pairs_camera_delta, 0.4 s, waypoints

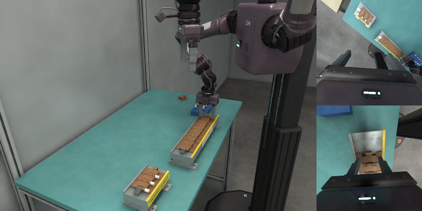R 258 51 1331, 3 91 41, 89 16 -43, 55. L 95 -137 800, 4 91 41, -11 -40 91, 110. Base. Camera 684, -3 -91 -41

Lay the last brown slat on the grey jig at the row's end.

R: position x=-7 y=-25 z=+28 rotation rx=-0.3 ry=-9.2 rz=-4.2 grip=+3 | L: position x=+0 y=+0 z=-1 rotation rx=+0.0 ry=+0.0 rz=+0.0 | base forward=+0 left=+0 turn_left=+0.0
